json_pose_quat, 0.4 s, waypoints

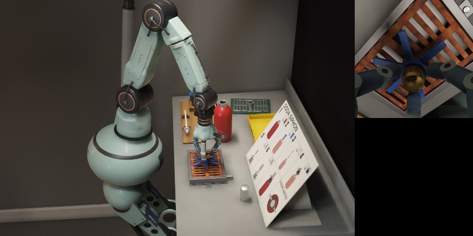R 252 -160 79, 0 0 -100, -96 -28 0, 36, tips 0 -26 146, 23 13 147, -23 13 146. Base. Camera 169 -1586 1124, -1 85 -52, 100 -1 -5
{"arm": {"position": [0.252, -0.160, 0.079], "rotation": [0.001, 0.799, -0.601, -0.001], "gripper": 0.036, "thumb": [0.000, -0.026, 0.146], "index": [0.023, 0.013, 0.147], "middle": [-0.023, 0.013, 0.146]}, "base": [0.000, 0.000, 0.000]}

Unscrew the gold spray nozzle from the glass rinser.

{"arm": {"rotation": [0.000, 0.554, -0.833, -0.001], "gripper": 0.024, "thumb": [0.000, -0.019, 0.146], "index": [0.017, 0.010, 0.147], "middle": [-0.016, 0.009, 0.147]}}
